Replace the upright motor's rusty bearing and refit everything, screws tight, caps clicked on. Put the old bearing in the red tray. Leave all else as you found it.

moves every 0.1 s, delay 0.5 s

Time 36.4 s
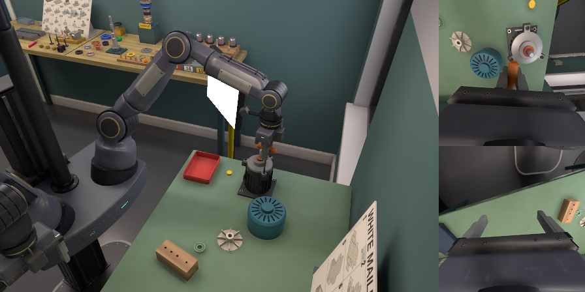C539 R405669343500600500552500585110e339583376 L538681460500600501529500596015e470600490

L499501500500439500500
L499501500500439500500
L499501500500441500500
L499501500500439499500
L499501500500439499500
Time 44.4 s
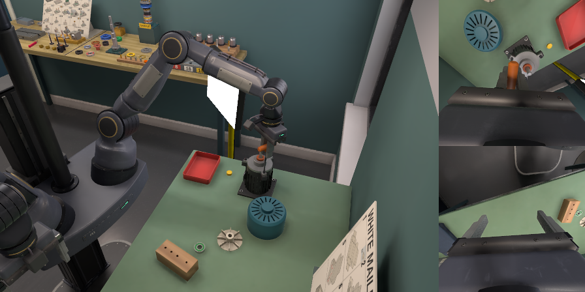C539 R405669343500600500552500585110e339583376 L538679460500600500468500595015e469599489

L499500501500560500500
L499499500500561500500
L499499500500560500500
L499499500499560500500
L499499500499560500500e504507512
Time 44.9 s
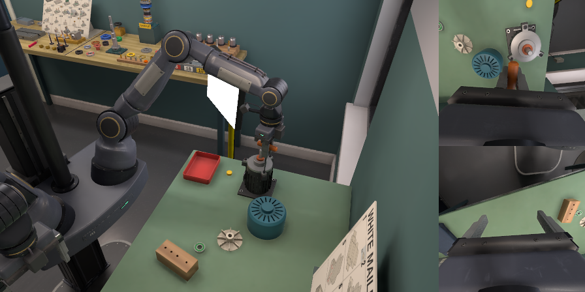C539 R405669343500600500552500585110e339583376 L538679460500600501570500571015e470601493

L499499501500560500500
L499499501500560500500
L499499500500559499500
L499500500500557499500
L498503500500535500500
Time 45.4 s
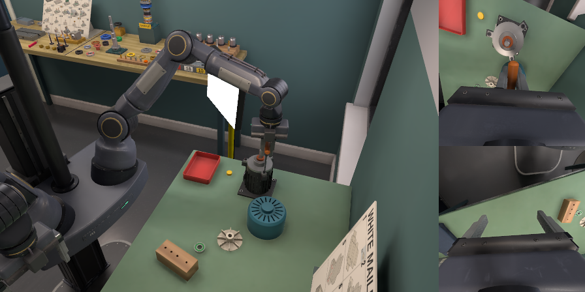C539 R405669343500600500552500585110e339583376 L538679460500600500595500468015e472603498

L498506500
L499504500500502500500
hold
hold
L499501500500475500500
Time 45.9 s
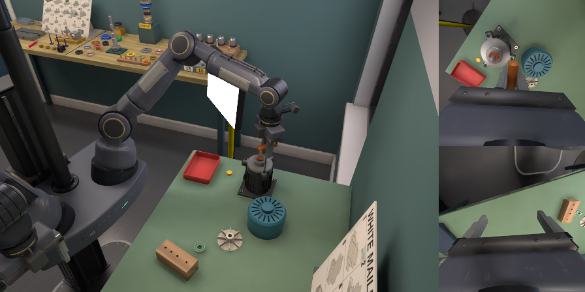C539 R405669343500600500552500585110e339583376 L538680460501600500519500402015e474606502

L499501500500451500500
L499501500500441500500
L499501500500440500500
L499501500500438500500e498497493
L499501500500438500500
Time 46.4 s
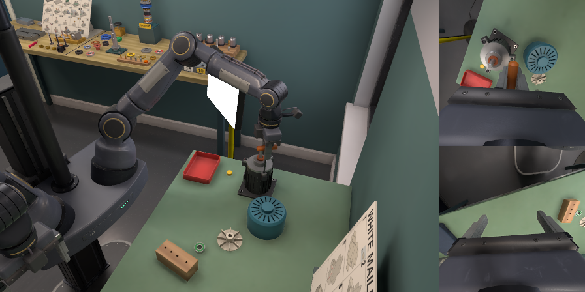C539 R405669343500600500552500585110e339583376 L538681460500600500515500401015e474607502

L499501501500439500500
L499501500500440500500
L499501500500439500500
L499501500500439500500
L499501500500439500500
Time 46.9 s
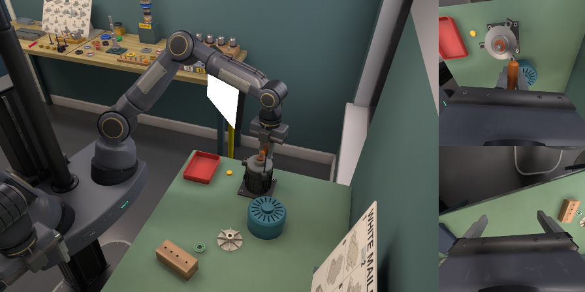C539 R405670343500600500552500585110e339584376 L538681460500600500596500470015e472603497

L499501500500440500500
L499501501500438500500
L499501501500438500500
L499501500500440500500
L499501500500439500500e498498493
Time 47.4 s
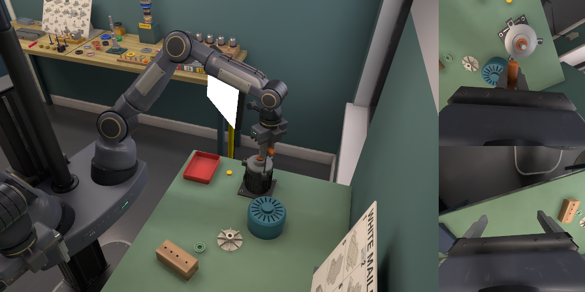C539 R405669343500600500552500585110e339584376 L538681460500600500570500572015e470601492

L499501500500439500500
L499501500500439500500
L499501500500439500500
L499501500500440500500
L499501500500439500500
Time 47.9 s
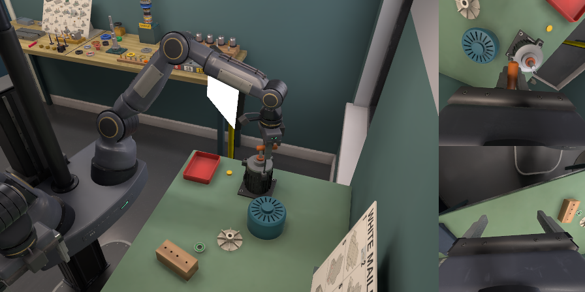C539 R405669343500600500552500585110e339584376 L538681460499600500467500594015e469599487

L499501500500440500500
L499501500500439500500
L499500500500444500500
L499497500500465500500
L499494500500491500500
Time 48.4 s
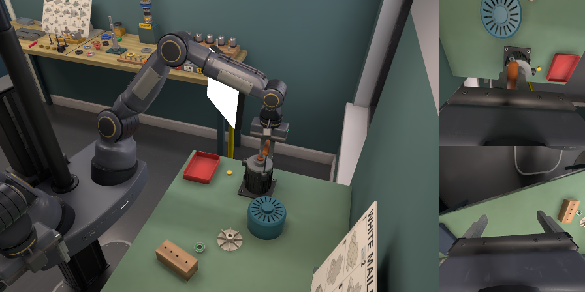C539 R405669343500600500552500585110e339584376 L538681460499600500401499512015e467597482

L499493500500522499500
L498496500500546499500
L498499501500557500500e504502514
L499499501500559500500
L500499501500561500500
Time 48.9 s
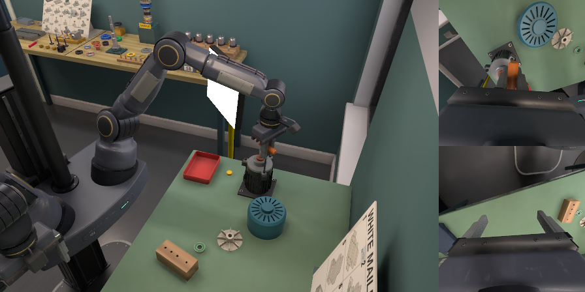C539 R405669343500600500552500585110e339584376 L538681460499600500426499433015e466597477

L499499500500559500500
L499499500500559500500
L499499500500561500500
L499499501500560500500
L499499501500561500500
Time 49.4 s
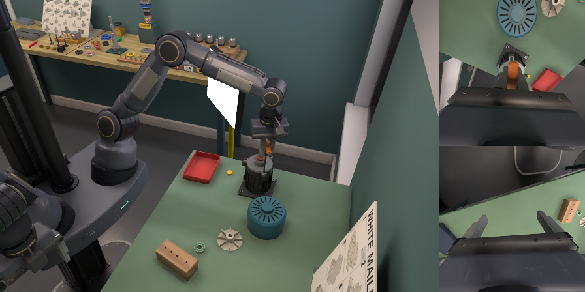C539 R405669343500600500552500585110e339583376 L538679460500600500400500504015e467597482

L499499500500559500500
L499499500500559500500
L499500500500561500500
L499500500500561500500
L499499500500559500500e505506511
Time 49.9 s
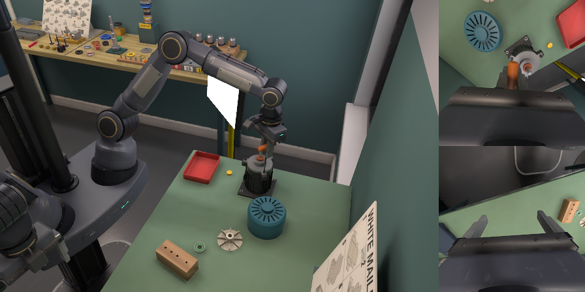C539 R405669343500600500552500585110e339583376 L538679460500600500459500591015e468598487

L499499501500560500500
L499499501500560500500
L499499500500559500500
L499499500500559500500
L499499500500561500500
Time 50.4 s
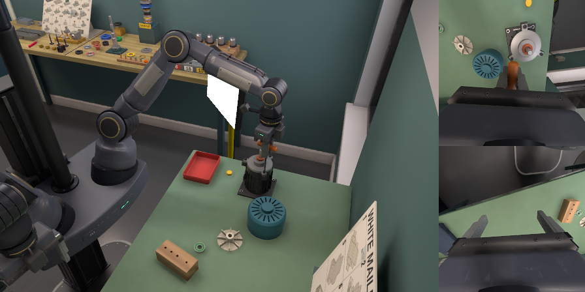C539 R405669343500600500552500585110e339583376 L538679460500600500572500569015e470601493

L499499500500560499500
L499499501500561500500
L498499501500559500500
L499500500499555500500
L499503500499536500500
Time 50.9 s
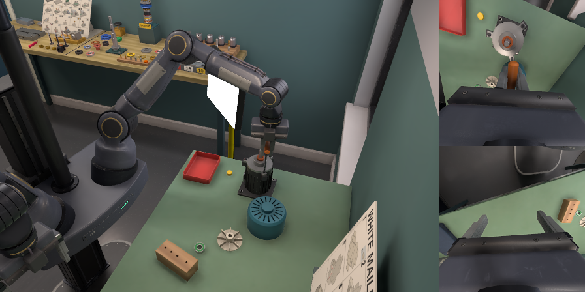C539 R405669343500600500552500585110e339583376 L538679460500600500594500467015e472603498

L499506500500513500500
hold
L499501500
hold
hold
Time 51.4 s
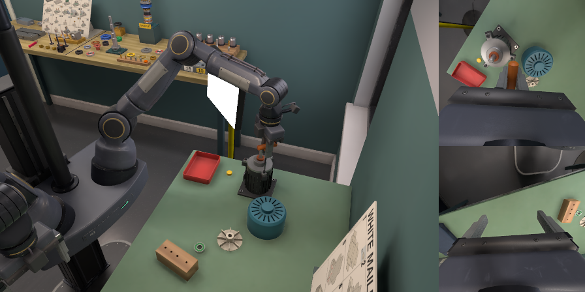C539 R405669343500600500552500585110e339583376 L538680460500600500518500402015e473606502

L499501500500475500500e500500499
L499501500500450500500
L499501500500440500500
L499501500500440500500
L499501500500438500500
L499501500500439500500
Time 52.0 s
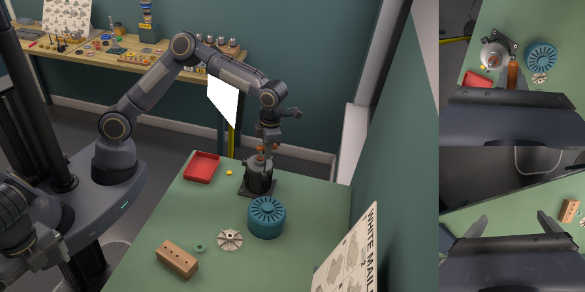C539 R405669343500600500552500585110e339583376 L538681460500600500516500401015e474606501

L499501500500438500500
L499501500500438500500
L499501500500440500500
L499501501500440500500
L499501501500439500500e498498494
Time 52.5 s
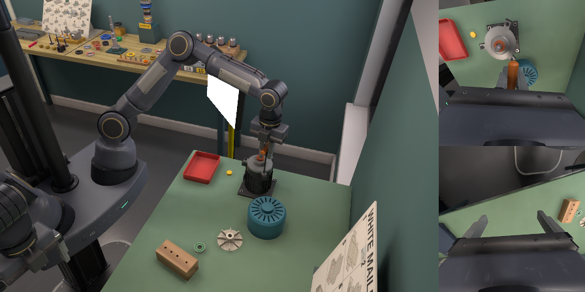C539 R405669343500600500552500585110e339583376 L538681460500600500595500468015e472603497

L499501501500439500500
L499501501500438500500
L499501500500438500500
L499501500500440500500
L499501500500440500500
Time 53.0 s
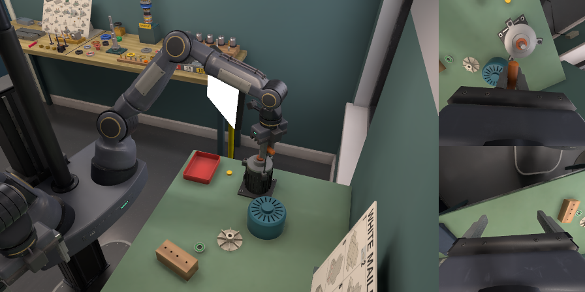C539 R405669343500600500552500585110e339584376 L538681460500600500571500570015e470601492

L499501500500439500500
L499501500500439500500
L499501501500439500500
L499501501500438500500
L499501501500438500500
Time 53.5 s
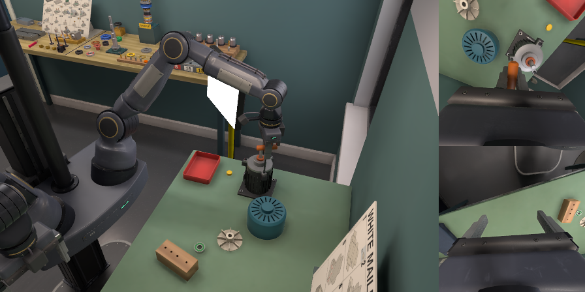C539 R405669343500600500552500585110e339584376 L538681460500600500479500598015e469599488

L499501500500439500500
L499501500500440500500e499499491
L499500500500444500500
L499497500500465500500
L499494500500490500500
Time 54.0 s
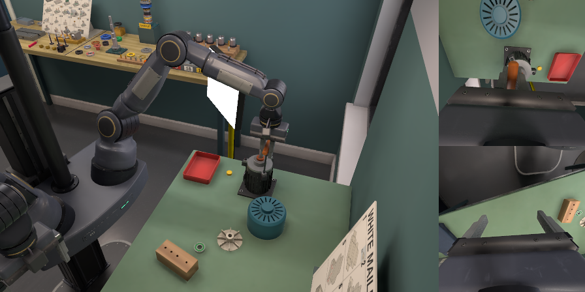C539 R405669343500600500552500585110e339584376 L538681460500600500401500513015e467597481

L499493500500522500500
L499496501500547500500
L499499501500557500500
L499499501500560500500
L499499500499561500500
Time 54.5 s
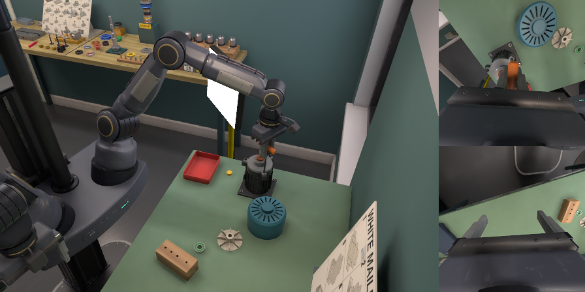C539 R405669343500600500552500585110e339584376 L538680460500600500425500433015e466596478

L499499500499560500500
L499499501500560500500
L499499501500559500500
L499499500500559500500
L499499500500560500500
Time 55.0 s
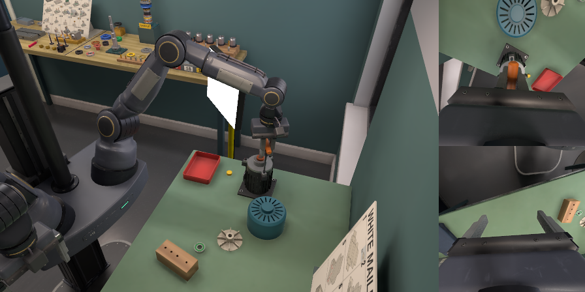C539 R405669343500600500552500585110e339584376 L538679460500600500401500517015e467597483

L499499501500560500500
L499499501500561500500e504505512
L499499500500560500500
L499500500500559500500
L499500500500559500500
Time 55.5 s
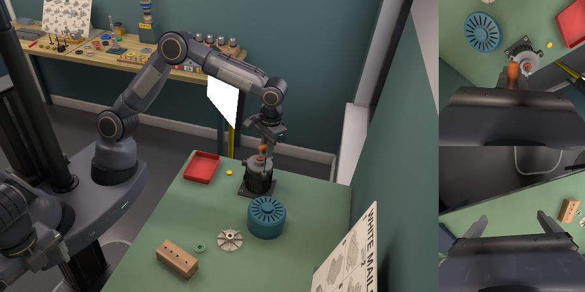C539 R405669343500600500552500585110e339584376 L538679460500600500470500596015e468598488

L499499500500560500500
L499499500500560500500
L499499501500560500500
L499499500499559500500
L499499500499559500500
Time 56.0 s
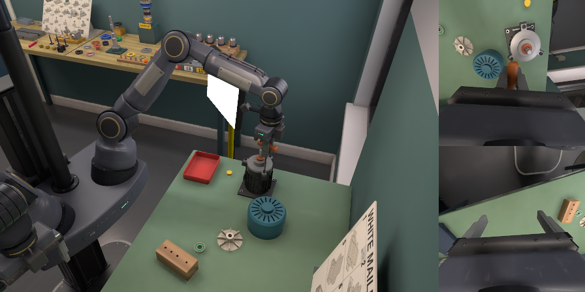C539 R405669343500600500552500585110e339584376 L538679460500600500573500568015e470601493

L499499501500560500500
L499499501500561500500
L499499500500560500500e505508511
L499500500500556499500
L499503500500536500500
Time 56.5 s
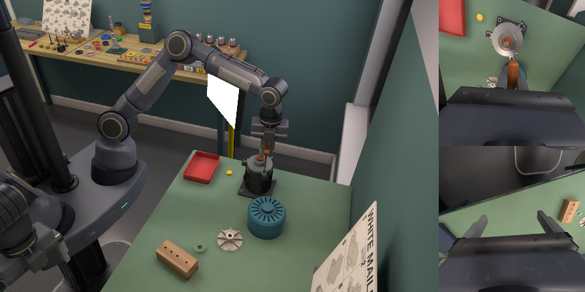C539 R405669343500600500552500585110e339584376 L538679460500600500594500465015e472603497

L498506500500513500500
hold
L499501500
hold
hold
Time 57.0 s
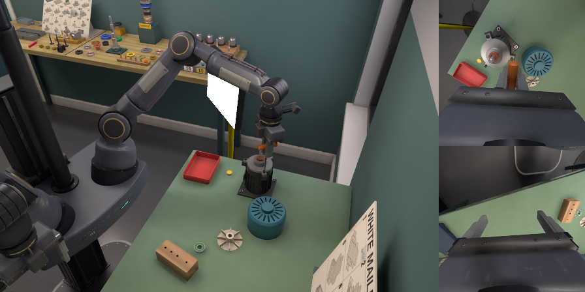C539 R405669343500600500552500585110e339583376 L538679460500600500516500401015e474606502

L499501501499475500500
L499501501499451500500
L499501500500441500500
L499501500501440500500
L499501500500440500500
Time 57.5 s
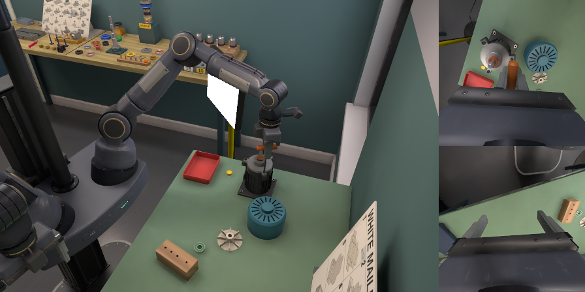C539 R405669343500600500552500585110e339583376 L538681460500600500511500401015e474607502

L499501500500440500500
L499501500500440500500
L499501500500439500500
L499501500500439500500
L499501500500439500500
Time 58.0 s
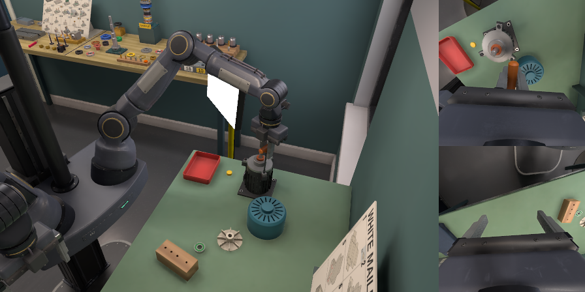C539 R405670343500600500552500585110e339583376 L538681460500600500584500446015e472603498

L499501500500439500500e499498493
L499501501500439500500
L499501501500439500500
L499501500500439500500
L499501500500440500500
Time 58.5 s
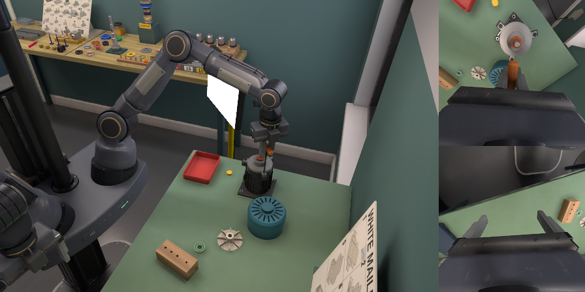C539 R405669343500600500552500585110e339583376 L538681460500600501587500549015e470601492

L499501500500439500500
L499501501500439500500
L499501501500441500500
L499501500500440500500
L499501500501441500500
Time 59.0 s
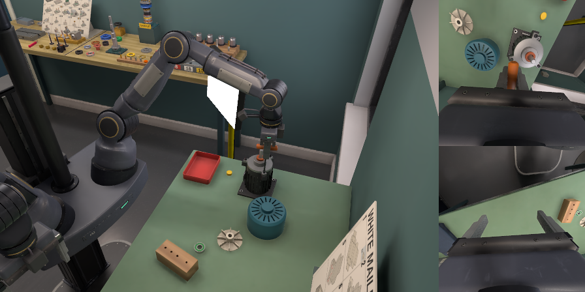C539 R405669343500600500552500585110e339583376 L538680460500600500495500600015e469599488

L499501500501439500500
L499501501500439500500
L499501501500440500500e498499492
L499501501500439500500
L499501500500439500500
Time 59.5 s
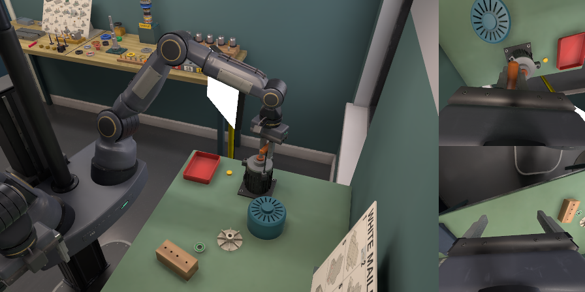C539 R405669343500600500552500585110e339583376 L538680460500600500414500551015e468598484

L499501500500443500500
L499501500501464500500
hold
L499501501500497500500
hold
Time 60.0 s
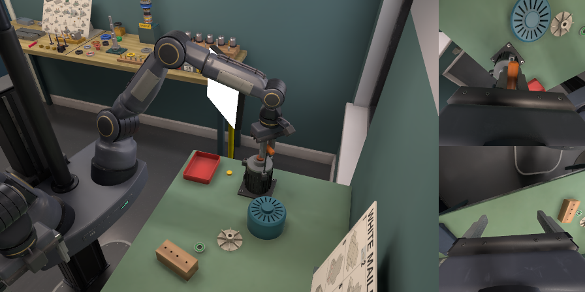C539 R405669343500600500552500585110e339583376 L538680460500600499422499438015e466596477

L499500501
L499496500
L499492500500504500500
L501491500500524500500
L503493502500545500500
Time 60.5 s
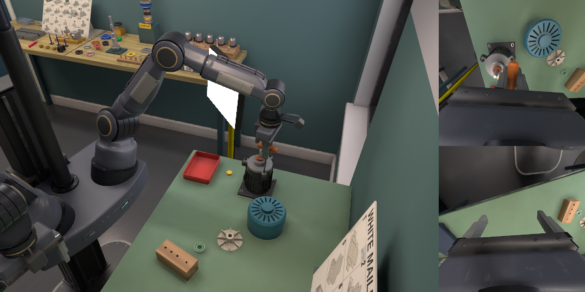C539 R405669343500600500552500585110e339583376 L538680460500600500455500411015e466596475

L506496503500556500500
L509498505500558500500
L511499507499558500500
L513500509499559500500
L512500512500558500500
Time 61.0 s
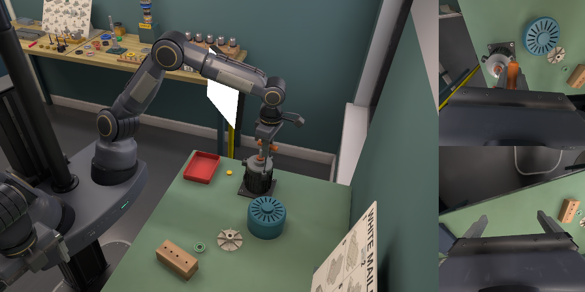C539 R405669343500600500552500585110e339583376 L539678460500600500435500424015e466596477

L512499515500559500500
L509499518500559500500
L507499519500557500500
L504499520500559499500
L500499520500558500500
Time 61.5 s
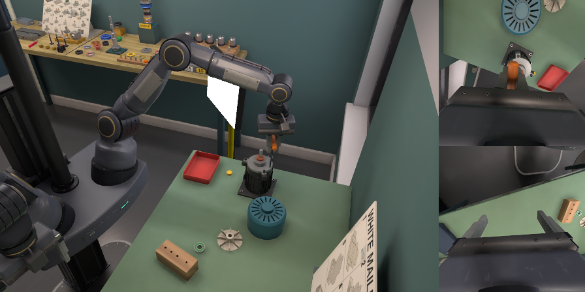C539 R405669343500600500552500585110e339583376 L545678463499600500402500521015e471601482

L497499519500559500500e499502520
L495499517500559500500
L493499514500558500500
L493499511500558500500
L494499508500558500500
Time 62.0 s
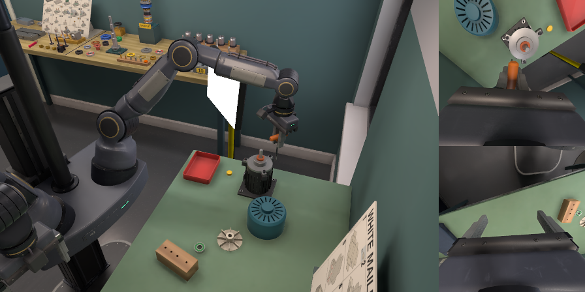C539 R405669343500600500552500585110e339583376 L549678473500600500473500596015e474604490

L495499505500559500500
L497499503500559500500
L498499501500559500500
L499500500500558500500
L499502500500558500500
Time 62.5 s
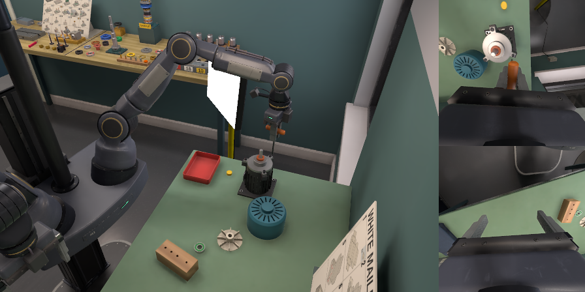C539 R405669343500600500552500585110e339583376 L547678481500600500572500569015e472603499

L499503500500558500500
L499503500500559500500
L499502500499558500500e503508511
L499502500499555500500
L499501501500534499500
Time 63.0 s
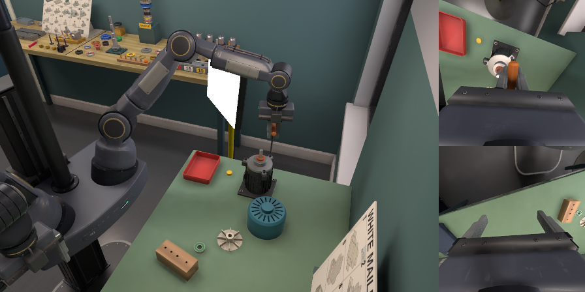C539 R405669343500600500552500585110e339583376 L546678481500600500595500469015e472605503

L498500500500513499500
hold
hold
L500500500
L500501499
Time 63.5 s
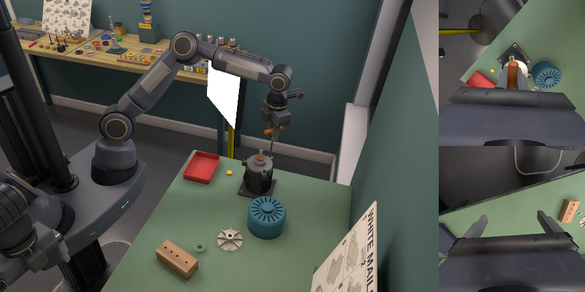C539 R405669343500600500552500585110e339583376 L546680482500600500523500403015e473608508

L499503499
L498504500
L499503500
L499501500500500501500
hold
